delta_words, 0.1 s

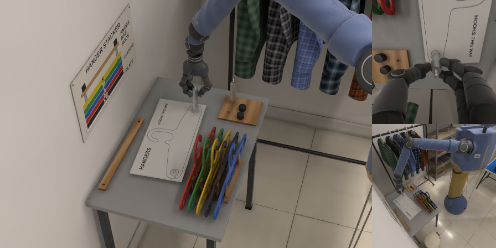R -9 1610 1808, 0 100 0, -93 0 36, 11, tips 0 -16 176, 15 22 178, -15 13 177. Base. Camera 2504, -2 71 71, 100 3 0

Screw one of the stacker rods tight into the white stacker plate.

R left 1 up 1 near 3 cw 26 close 11t500514494i500487496m500493497 B500500500
